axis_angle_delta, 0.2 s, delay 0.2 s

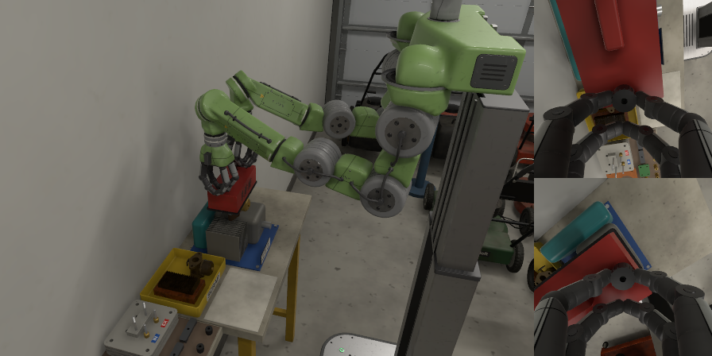R 536 -64 1131, -1 -1 -100, -56 -83 1, 19, tips 19 -17 146, 18 17 146, -18 6 142, -18 -5 142. L 556 105 1130, -1 0 -100, -98 22 1, 18, tips 19 18 146, 18 -16 146, -18 -5 142, -18 6 142. Base. Camera 156 1040 1771, 23 -83 -51, -96 -27 0

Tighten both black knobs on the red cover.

right position: 1.4 0.7 0.0; rotation: 0.00 0.00 -1.00 55.6; gripper: 0.4; thumb: 0.0 1.8 -0.7; index: 0.0 -2.5 -1.1; middle: 0.0 -1.3 -0.6; ring: 0.0 1.3 -0.6
left position: 1.3 -1.0 0.0; rotation: -0.01 0.00 -1.00 55.6; gripper: 0.3; thumb: 0.0 -1.7 -0.7; index: 0.0 2.5 -1.1; middle: 0.0 1.3 -0.6; ring: 0.0 -1.3 -0.7
base: 0.0 0.0 0.0
